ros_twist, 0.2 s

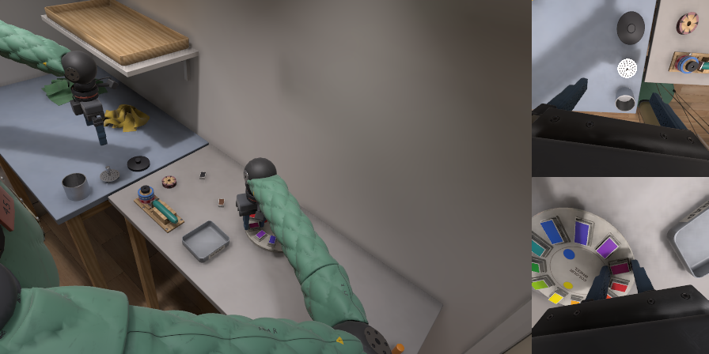R 674 26 33, 0 0 -100, -94 35 0, 39. L 398 502 184, 0 0 -100, 0 -100 0, 110. Camera 209 -487 853, 51 54 -67, 78 -61 10

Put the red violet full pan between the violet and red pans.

right_twist: {linear: {x: 0.000, y: 0.000, z: 0.000}, angular: {x: 0.00, y: 0.00, z: 0.00}}
right_gripper: {position: 0.044}
left_twist: {linear: {x: 0.000, y: 0.000, z: 0.000}, angular: {x: 0.00, y: 0.00, z: 0.00}}
left_gripper: {position: 0.110}
